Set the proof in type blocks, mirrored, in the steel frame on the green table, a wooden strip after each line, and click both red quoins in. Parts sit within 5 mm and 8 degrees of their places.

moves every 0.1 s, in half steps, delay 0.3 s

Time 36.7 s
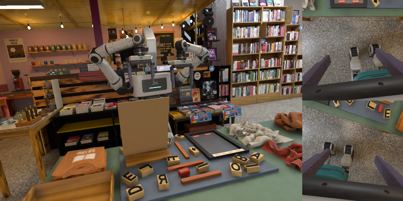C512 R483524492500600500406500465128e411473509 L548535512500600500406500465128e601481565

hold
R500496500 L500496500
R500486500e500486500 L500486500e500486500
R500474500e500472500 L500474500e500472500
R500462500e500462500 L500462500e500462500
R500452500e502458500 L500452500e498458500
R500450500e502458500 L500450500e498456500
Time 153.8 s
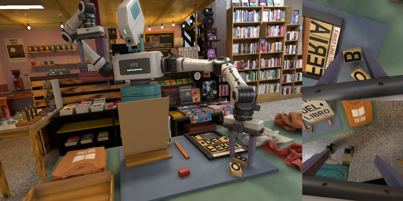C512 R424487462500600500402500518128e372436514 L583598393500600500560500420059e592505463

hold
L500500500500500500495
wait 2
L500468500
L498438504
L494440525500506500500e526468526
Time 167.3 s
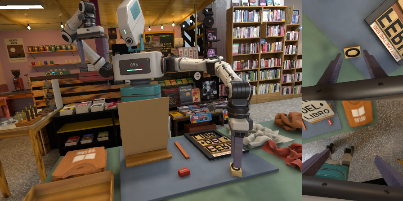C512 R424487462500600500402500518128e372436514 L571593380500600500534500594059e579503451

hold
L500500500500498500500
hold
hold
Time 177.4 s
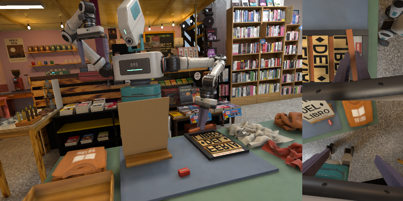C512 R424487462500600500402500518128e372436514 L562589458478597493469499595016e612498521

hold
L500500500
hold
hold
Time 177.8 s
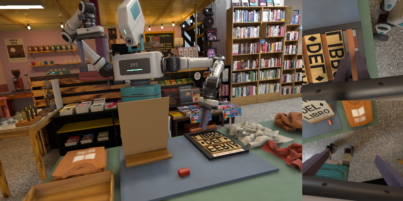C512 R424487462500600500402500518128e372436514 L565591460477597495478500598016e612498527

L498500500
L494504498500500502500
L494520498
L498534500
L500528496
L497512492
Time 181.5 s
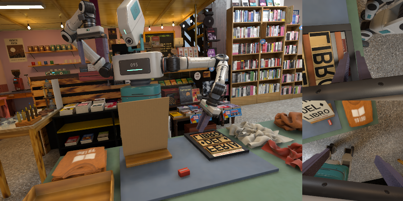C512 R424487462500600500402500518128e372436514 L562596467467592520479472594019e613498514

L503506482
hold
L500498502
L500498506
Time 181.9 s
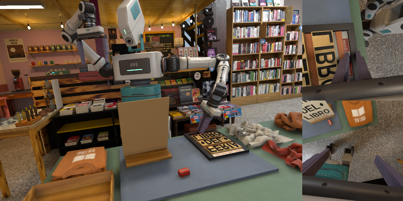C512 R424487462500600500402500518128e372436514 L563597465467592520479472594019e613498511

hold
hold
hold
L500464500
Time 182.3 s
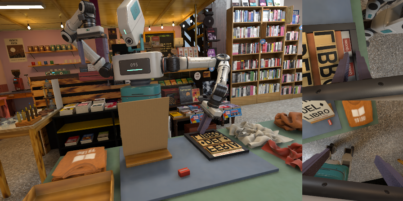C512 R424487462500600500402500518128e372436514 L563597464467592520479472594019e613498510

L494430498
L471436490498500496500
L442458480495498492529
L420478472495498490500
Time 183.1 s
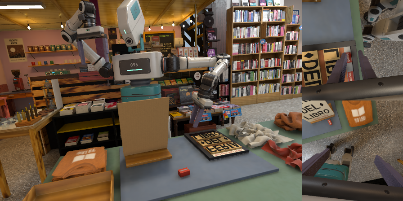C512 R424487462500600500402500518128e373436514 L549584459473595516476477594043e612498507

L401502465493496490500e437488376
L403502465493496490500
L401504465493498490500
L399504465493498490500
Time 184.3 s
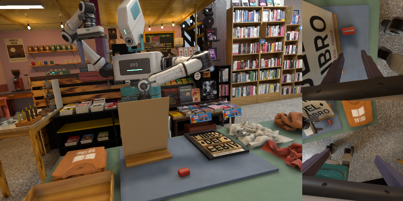C512 R424487462500600500402500518128e373436514 L482586436496600503469496595048e560496441

L473508492
L490506497498500500500
hold
hold
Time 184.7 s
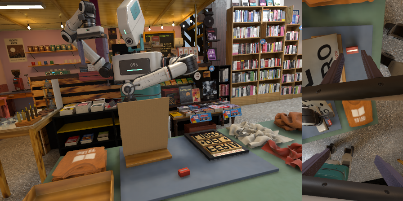C512 R424487462500600500402500518128e373436514 L469588431500600501468499595048e542499437

hold
hold
L500524500
L502548500e490520501
L502546500
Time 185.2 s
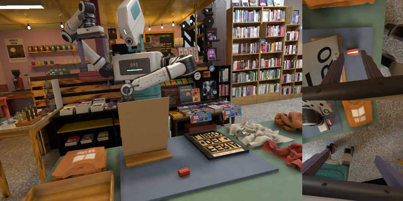C512 R424487462500600500402500518128e373436514 L469589431500600500468500595048e540499437

L500530500500502500484
L498516500500500500500
hold
hold
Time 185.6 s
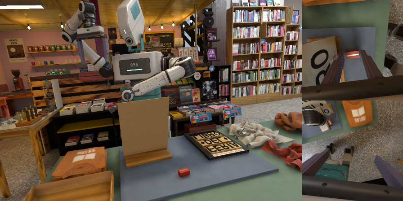C512 R424487462500600500402500518128e372436514 L469596431500600500468500595048e539503437

hold
hold
hold
hold
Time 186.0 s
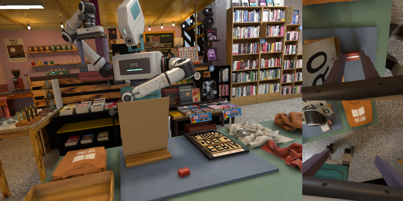C512 R424487462500600500402500518128e372436514 L469598431500600500468500595039e538504438

L500468500500498500490
L506438502500496500500
L531438510500482500500
L560458520500464500500
L582476526500454500500e583476512
L598490529502448500500e594480523
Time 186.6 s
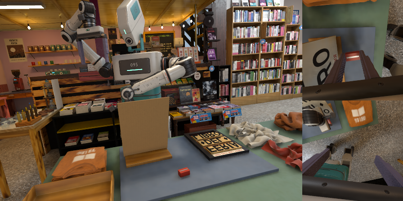C512 R424487462500600500402500518128e372436514 L469592431500600500466500594039e540501437

L605498533502446500500
L605500535502448498500
L603500535502450498500
L603502533502450498500
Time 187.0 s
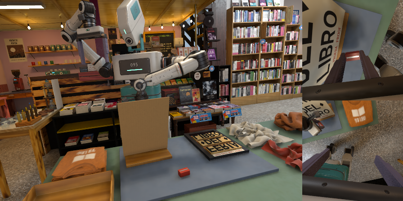C512 R424487462500600500402500518128e372436514 L486585437499600499437500578039e558495441

L605504533500450498500
L605504533500450500500e594502582
L605504533502452500500e589500594
L605504533502452498500
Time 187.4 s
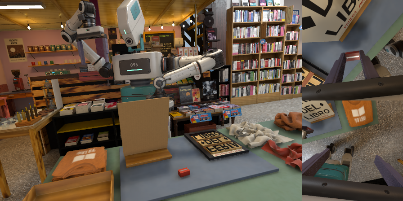C512 R424487462500600500402500518128e372436514 L509585444499600500412500548039e581495452

L603506533500452498500
L601508533500456498500
L588508528500462500500
L570510523502470500500
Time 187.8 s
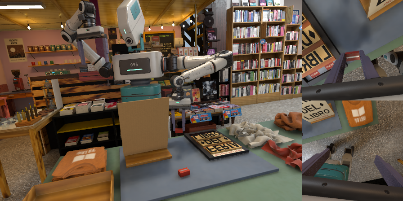C512 R424487462500600500402500518128e372436514 L532586452499600500401499511039e601496474

L547512515502482498500
L529510508500492498500
L512506503
hold
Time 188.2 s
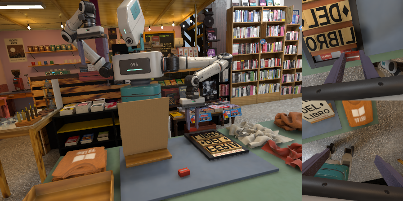C512 R424487462500600500402500518128e372436514 L552588458499600500402499482039e611498499

hold
L500498500
hold
L500510500
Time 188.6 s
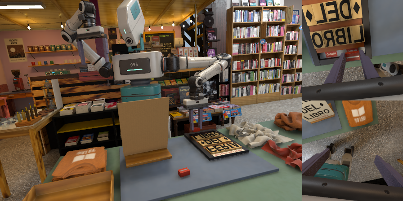C512 R424487462500600500402500518128e372436514 L555590460500600500402500478039e612498503

L500532498
L500540498
L500528500
L500518502500500500500
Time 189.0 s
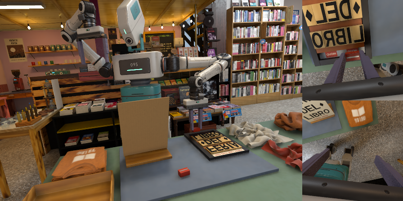C512 R424487462500600500402500518128e372436514 L555591460500600500402500478039e612498503

L500518502
L500522500
L500532500
L500534500
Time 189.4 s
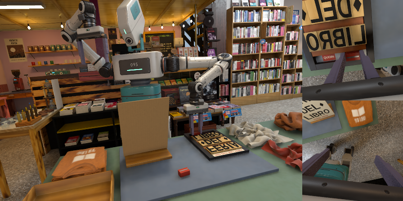C512 R424487462500600500402500518128e372436514 L556597460500600500402500479039e611498499

L500534500
L500526500
L500512500
L500502500
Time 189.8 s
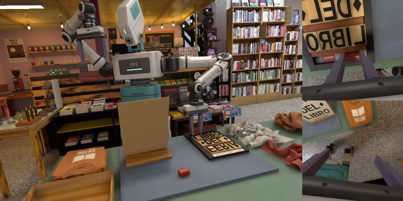C512 R424487463500600500402500518128e372436514 L555598459501600499402500479039e611498498

L498496500
L498492500
hold
hold
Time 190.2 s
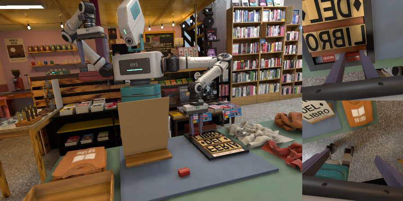C512 R424488462500600500402500518128e372436514 L555598459501600499402500479039e611498499

hold
L498496500502500502510
L498500500502500502508
hold
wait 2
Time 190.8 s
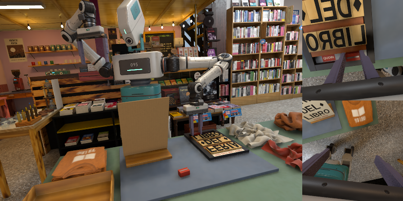C512 R424487462500600500402500518128e372436514 L555598459500600499402500478039e611498499

hold
hold
hold
hold
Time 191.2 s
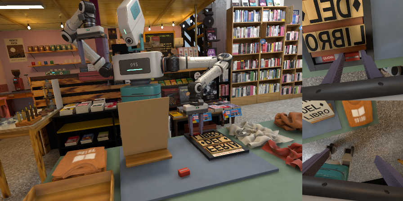C512 R424487462500600500402500518128e372436514 L555598459500600500402500479047e611498499

L502474500
L500452496
L486466469
L474488438
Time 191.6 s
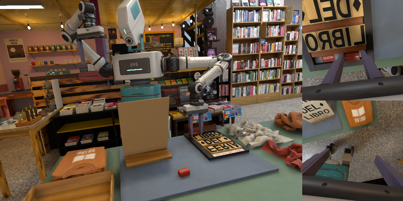C512 R424487462500600500402500518128e372436514 L555597460500600500402500478047e611498499

L466498416500498500500
L461498408
L461498408
L463498408e454494415
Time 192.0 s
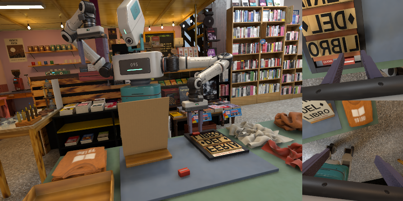C512 R424487462500600500402500518128e372436514 L552591450500600500402500478047e610498494

L463498406500500500500
L463498404
L465500406
L465500406498498500500
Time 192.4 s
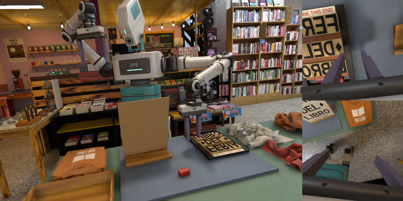C512 R424487462500600500402500518128e372436514 L543590429500600500403500478047e601498474

L465500406
L463498406498498500500e430502443
L461498408498496500500
L461496408498496500500
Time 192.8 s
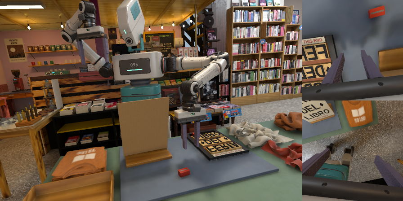C512 R424487462500600500402500518128e373436514 L535590408500600501403500477047e589498458

L464498422498492500500
L470496440498490500500
L479496459498490498500
L486498477498492498500
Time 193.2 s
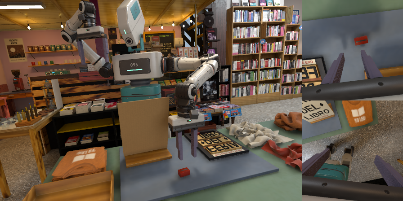C512 R424487462500600500402500518128e373436514 L527590388499600501403500474047e572500446

L493500490
hold
hold
hold
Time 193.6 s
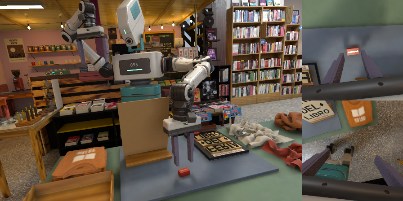C512 R424487462500600500402500518128e373436514 L522589380500600501405500468047e561502442

L500498498
L500512498
L500538498
L500548500498498500500e490520497
L500538500e494512498
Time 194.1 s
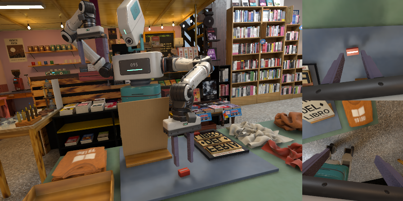C512 R424487462500600500402500518128e372436514 L522589380500600500405500468047e561502442

L500522500500500500485
L500510500500502500500
hold
hold
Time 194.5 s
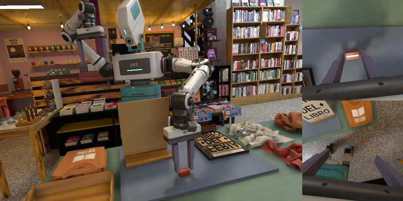C512 R424487462500600500402500518128e372436514 L522597380500600500406500467047e559506441

hold
hold
L500468500500500500490
L504438504500502500500
L522444527500504502500
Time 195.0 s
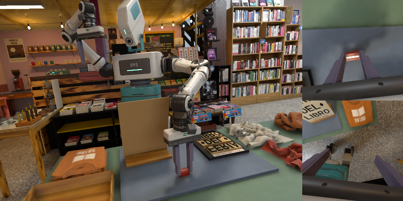C512 R424487462500600500402500518128e373436514 L522599380500600500405500468039e558506441

L542468551502506502500
L553482568502506500500e585474542
L556490580502506500500e586476548
L554494586502506500500
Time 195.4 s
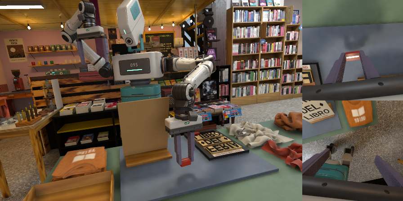C512 R424487462500600500402500518128e373436514 L525589384500600499405499470039e565501443

L554498588502506500500
L554500586
L552502589
L550502589
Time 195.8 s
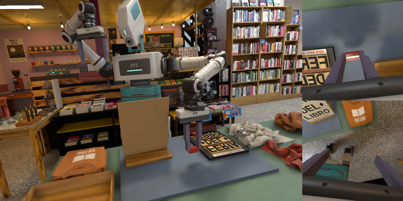C512 R424487462500600500402500518128e373437514 L537586402500600499403499474039e584497454

L552502589e555496576
L552502589
L552502587
L554504586
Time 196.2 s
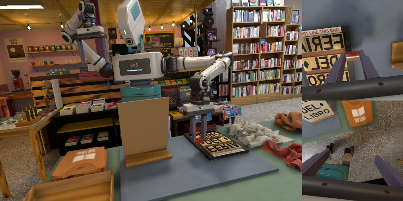C512 R424487462500600500402500518128e373437514 L549587421500600499403499475039e599497470

L552502587502502500500
L552504589502504500500
L552504585502504498500
L545506575502504498500e507502598
